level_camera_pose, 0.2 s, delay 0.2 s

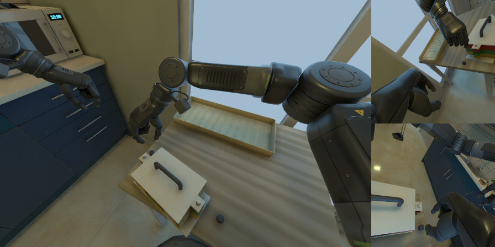R -114 336 272, 0 100 0, -94 0 -35, 16, tips 15 25 124, 15 69 126, 7 44 74, -10 40 66, -22 39 59. L -330 280 373, 0 100 -1, -91 0 -42, 11, tips 15 -28 125, 15 -65 126, 6 -44 74, -10 -40 66, -21 -39 60. Base. Head -3 35. Camera 1271, 1 70 71, 100 -1 0
R471584318500600500406500465016t500500500i500500500m500500500r500500500l500500500 L418570343500600499409500458011t500500500i500500500m500500500r500500500l500500500 B500500500 E500500

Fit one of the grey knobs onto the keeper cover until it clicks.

R468604324500600500401500486016m500499499 L417570343500600499409500458012t500499500m500499500l501501500 E500499
